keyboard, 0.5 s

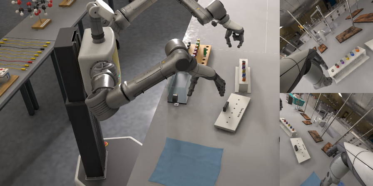R 176 880 1114, 0 100 0, 100 0 1, 104, tips 9 -10 133, 25 112 135, 7 113 135, -11 113 131. L 418 1019 1671, 2 100 0, -96 2 28, 14, tips 15 -28 134, 16 -73 135, 7 -45 77, -11 -43 70. Base. Camera 1184, -6 61 79, 100 9 0

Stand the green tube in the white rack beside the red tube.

L> a87 f2 w79 x1 middle 0 -1 1 ring 0 0 1
